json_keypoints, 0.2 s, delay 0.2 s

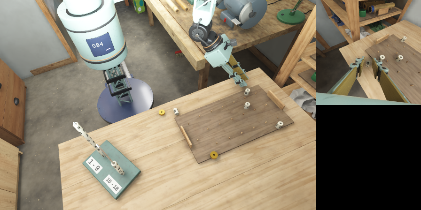R 602 592 41, 47 48 -74, 72 -70 0, 31. Camera 1100 46 805, -57 12 -81, 36 93 -12
{"arm": {"points": [545.6, 534.7, 130.7, 583.1, 610.2, 41.4, 620.1, 574.5, 41.5]}}

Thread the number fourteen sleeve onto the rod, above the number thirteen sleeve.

{"arm": {"points": [545.9, 535.1, 128.0, 583.3, 610.6, 38.8, 620.3, 574.8, 38.9]}}
